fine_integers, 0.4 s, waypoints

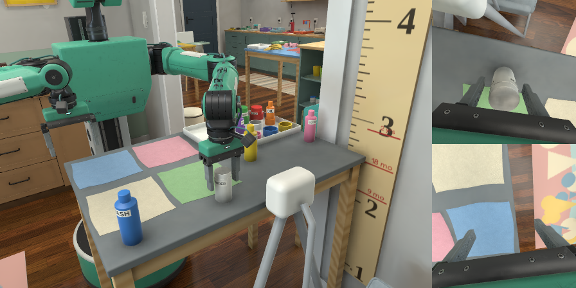R 450 -220 131, 0 0 -100, 0 -100 0, 110. L 776 76 59, 1 -1 -100, 0 -100 1, 69. Base. Camera 1374 -317 489, -77 49 -41, 55 83 -5
45031,-22007,13094,-31407,9,39,11000,77621,7553,5875,31353,-17,105,6917,0,0,0

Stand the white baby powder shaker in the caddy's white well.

45030,-21988,13099,-31416,8,23,11000,77596,7518,5866,31349,-21,99,3517,0,-2,0
